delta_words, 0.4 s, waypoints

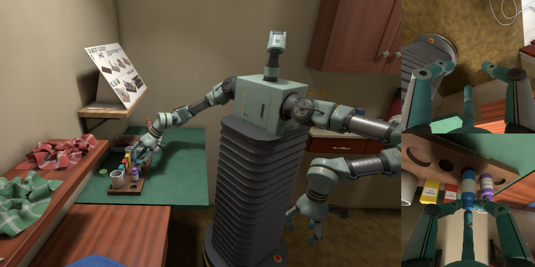R -296 591 933, -57 79 -23, -4 -30 -95, 16, tips 0 -19 146, 15 10 146, -10 6 143. L 374 607 537, 0 100 0, 8 0 -100, 60, tips 0 38 146, 33 -19 146, -33 -19 146. Base. Camera 1511, 2 43 90, 100 -4 0

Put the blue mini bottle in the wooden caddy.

R down 5 away 3 tipaway 1 tipleft 2 close 15t500504498i496494497m500500500 L right 0 close 1t500500500i500500500m500500500 B500500500
